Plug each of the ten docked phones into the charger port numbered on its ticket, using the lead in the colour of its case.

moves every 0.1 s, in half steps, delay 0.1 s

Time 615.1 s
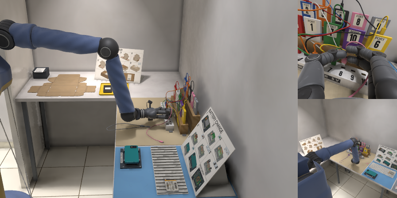C525 R545733707596504527528484405000t500487659i515505660m485510659e448615663

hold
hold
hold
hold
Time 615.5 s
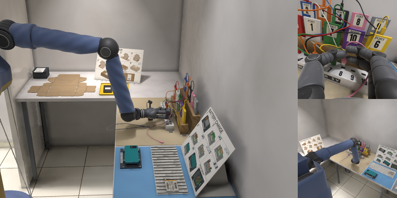C525 R545733707596504527528484405000t500487659i515505660m485510659e448616663

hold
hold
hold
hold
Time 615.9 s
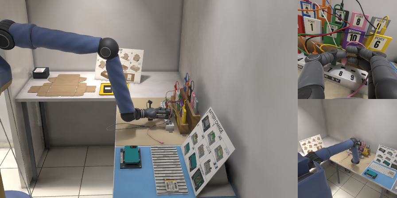C525 R545733707596504527528484405000t500487659i515505660m485510659e448616663

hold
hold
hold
R497498497499484496500
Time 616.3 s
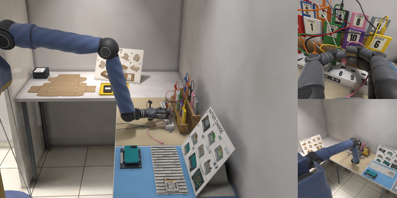C525 R545733707596504527528484405000t500487659i515505660m485510659e448616663

R499498494499468494500
R498498492499462494500
R499498494499464496500
R497498497499478496500
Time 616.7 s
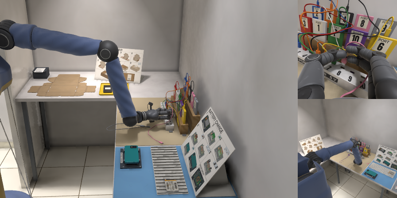C525 R545733707590502544544483412000t500487659i515505660m485510659e448620663

R496496499500492498500
R496496501
R498496499
hold
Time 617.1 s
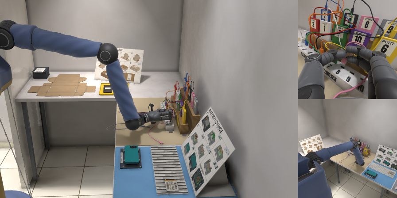C525 R545733707585501553553482417000t500487659i515505660m485510659e447623663

hold
hold
hold
hold
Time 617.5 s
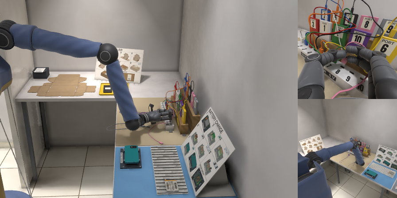C525 R545734707585501553552482417000t500487659i515505660m485510659e447623663

R496500499501498498500
R495504497
R495506497502500500500
R498504499502500500500
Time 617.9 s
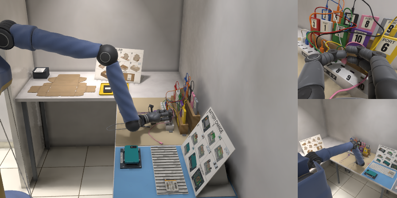C525 R544735707584500554553482417000t500487659i515505660m485510659e447625664

R496506499
R498504499
R498504499
R496506499
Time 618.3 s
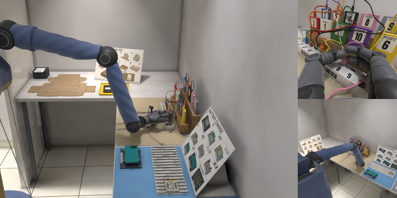C525 R545736707584500554553482417000t500487659i515505660m485510659e447628664

R496508499
R496508499
R496512499
R496514499
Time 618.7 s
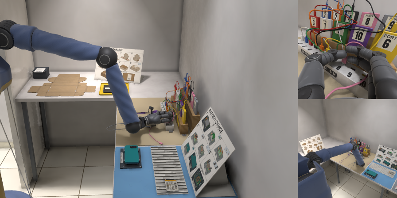C525 R545737707584500554553483417000t500487659i515505660m485510659e446629664

R496514499
R496514499
R496514499
R498496499500500500500
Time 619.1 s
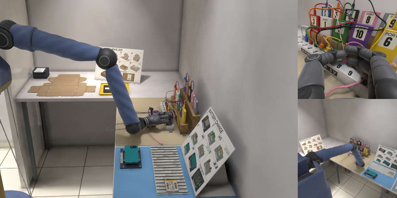C525 R545739707584500554553483417000t500487659i515505660m485510659e446631664

hold
hold
hold
Rt500505497i500497498m500497499
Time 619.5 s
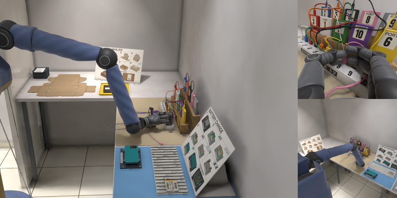C525 R545739707584500554553483417000t500486659i515505660m485510659e446630664

R496498499
Rt500506497m500496499
Rt500504497i500500499m500498499
Rt500498499i500508500m500504500
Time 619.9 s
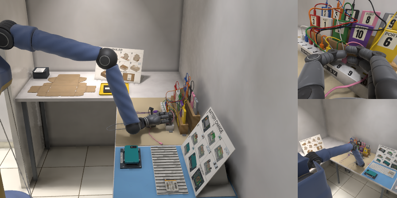C525 R545739707584500554553483417000t500487659i515504659m485510659e446630664

Rt500492501i500515501m500509501
Rt500491501i500515501m500511501
R496496499t500492501
Rt500494500i500504500
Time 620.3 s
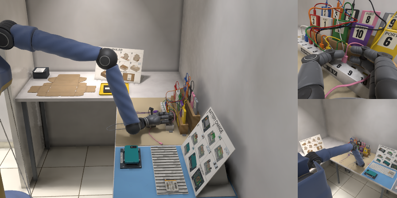C525 R545739707584500554553483417017t500479659i515518660m485519660e446630664

Rt500498499i500501500m500501500
Rt500501499
hold
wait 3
R488494493
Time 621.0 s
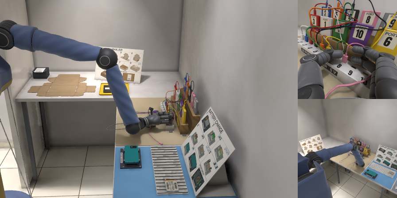C525 R544739707584500554553483417021t500478658i515520660m485521660e446630664

R476492485
R459490477
R447484470500500500500
R450476471496500509500
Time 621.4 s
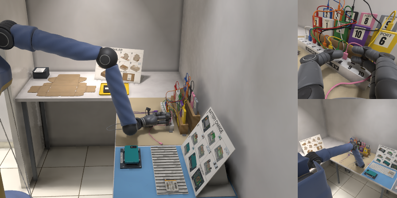C525 R538738703584500554553483417021t500478658i515520660m485521660e446629663

R460466481491500523500
R464460488487500532500
R465460490486500534500
R465460490486500536500e494360483
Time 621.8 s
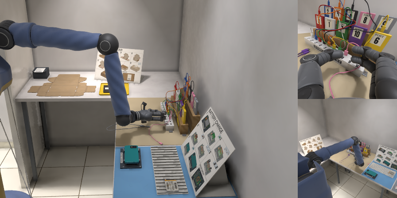C525 R530732699583518552555486417020t500478658i515520660m485521660e448609660

R470460485490502544500e487354497
R474460479494508551500e479350507
R478462477497512556500e471354509
R480460476498514558500
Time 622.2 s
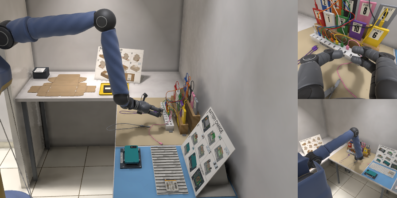C525 R524725696575546547553499415020t500478658i515520660m485521660e445577658

R485468464503524561500
R494480452508538566500
R499488445511548569500
R501490446513560569500
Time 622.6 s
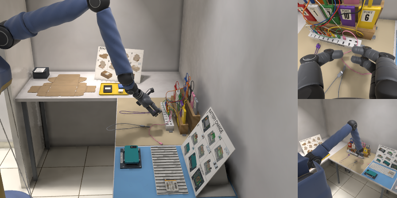C525 R521721688557574536529523407020t500478658i515520660m485521660e438553658

R504492448514572565500
R504492450514582558500
R505492452515588554500
R503494452514596548500e504526466
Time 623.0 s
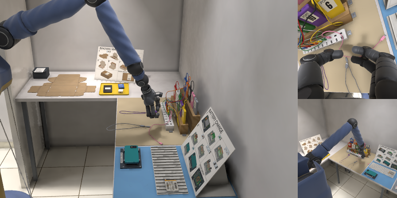C525 R522721677534592521464533413020t500478658i515520660m485521660e435546655

R503498454512602542500
R502498456509606537500
R502496458508606531500
R502496458506608525500
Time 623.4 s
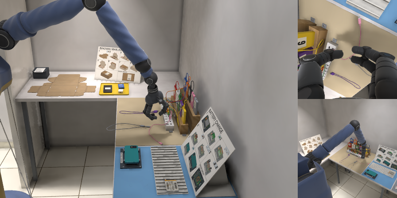C525 R522722667517598511408520467020t500478658i515520660m485521660e434549647

R500498459504610524500
R499504463503610520500
R502510465502608516500
R500516467499608513500
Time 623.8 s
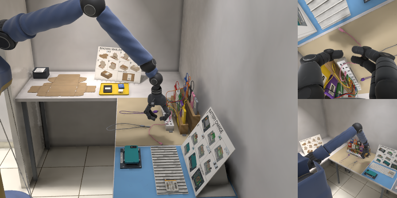C525 R523723658507600505412504548020t500478658i515521660m485521660e435555639

R500522473498610511500
R499528480500610508500
R499532486499610506500
R498534492499610506500
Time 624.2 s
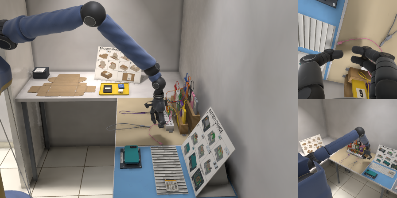C525 R523729652502600502476499597020t500478658i515520660m485521660e436565631

R499536494499610504500e516578488
R499542496499608502500e514578490
R496546501499604502500e514576499
R496554501498572500500
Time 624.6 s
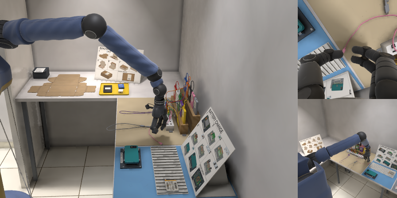C525 R523738651500600501556499583020t500478658i515520660m485521660e437578626

R499562502498530499500
R499546502
R498516500
R496498499
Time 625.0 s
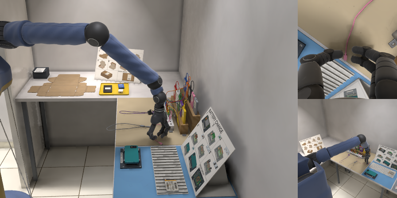C525 R523749652500600499573500568020t500478658i515520660m485521660e440588628

hold
Rt500502500i500499500m500499500
R502506491502502500500t500501500
R508516484502504501500
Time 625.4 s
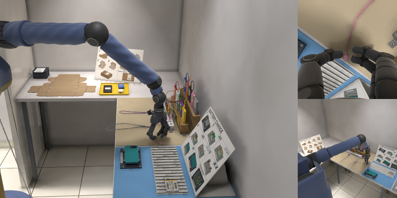C525 R523749651500600500573500568020t500478658i515520660m485521660e440588628

R506520484502504500500t500501500i500499500m500499500
R501518494t500504499i500497499m500497499
R496512499t500499500i500500501m500500501
R496510501500500500500t500502499i500498499m500498499
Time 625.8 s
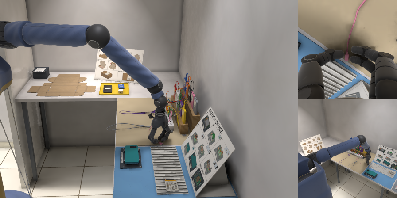C525 R525754649500600501574499567015t500481658i515518660m485519660e440591629

R496506501t500499500i500500501m500500501
R496502501t500503499i500498499m500498499
R498500499t500505498i500496498m500496498
Rt500506498i500495498m500495498
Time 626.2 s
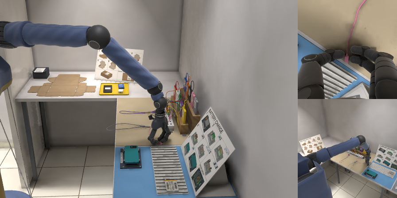C525 R525756649500600501574499567013t500482657i515517660m485518659e441592630

Rt500498502i500501501m500501501
hold
Rm500503502
Ri500502501
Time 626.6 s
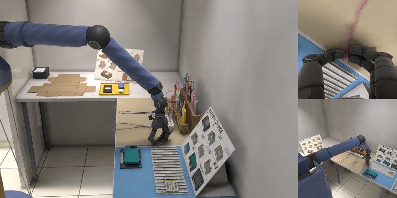C525 R525756649500600501574499567011t500483658i515516659m485516659e441592630

R496502501t500498501m500502501
Rm500502501
R496500501t500498502
Rm500502502
Rt500498502i500501501
Rt500497502
hold
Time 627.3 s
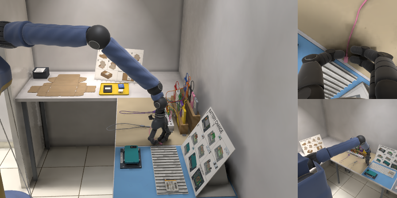C525 R525756649500600501575499567014t500481658i515517660m485517660e441592630

Rt500500501i500499500m500500501
R496500501t500504500i500495500m500496500
Rm500495500
Rt500504500i500495500m500495500
R496498501t500503500i500495500m500495500
Rt500503500i500495500m500496500
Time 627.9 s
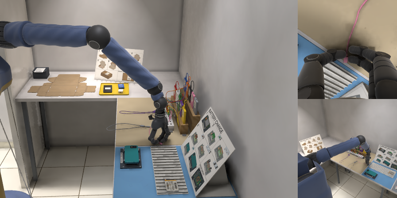C525 R525756649500600501574499567004t500486658i515512660m485512660e441592630

Rt500503500i500495500m500500501
Rt500499500i500501500m500499500
Rt500502499i500499499m500497499
Rt500503499i500498499m500496499
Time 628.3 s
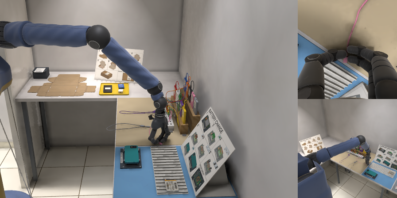C525 R524756649500600501574499567001t500487658i515509660m485511660e441592630

R498500499t500503499i500498499
hold
hold
hold
R498486500
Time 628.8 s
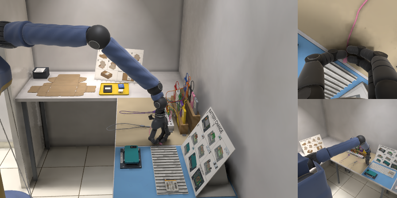C525 R525756649500600501574499567000t500487658i515507659m485510660e441592630

R496476501
R496462499500498500500i500499500
R496450501500490498500
R498440500499464496500
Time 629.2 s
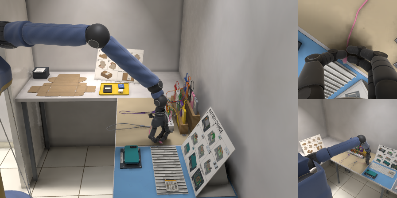C525 R525751649500600501574499567000t500487658i515507659m485510660e440589628

R498440509500436492500
R501442514500424490500
R504446517497422488500t500504498i500498499m500496498
R508452523497422486500
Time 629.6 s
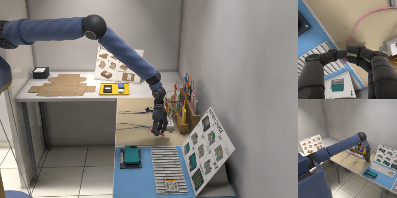C525 R525739650505600501541497591000t500487659i515507659m485510660e437578626

R509458529495422487500t500505498i500497499m500495498
R509460531492422485500t500505497
R509462531492424483500t500506496i500497498m500494497
R509464531491424482500t500507496i500497498m500493497e500478516
